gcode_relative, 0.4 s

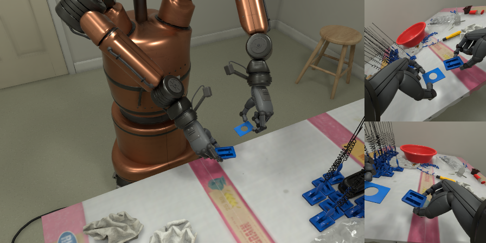R 665 -31 81, 20 60 -77, 94 -33 -2, 22, tips 12 15 105, 12 60 105, 5 38 53, -8 36 47. L 646 73 122, -3 -34 -94, -100 -2 4, 17, tips 14 -19 90, 14 -61 91, 5 -37 57, -8 -35 50. Camera 1110 -352 678, -67 32 -67, 43 90 0

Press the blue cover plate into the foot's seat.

T1 G91 G1 X-13.2 Y14.4 Z10.0 A2.2 B-1.5 C13.4 S6.8
T2 G91 G1 X0.3 Y-1.1 Z0.0 A0.0 B0.0 C0.0 S14.1
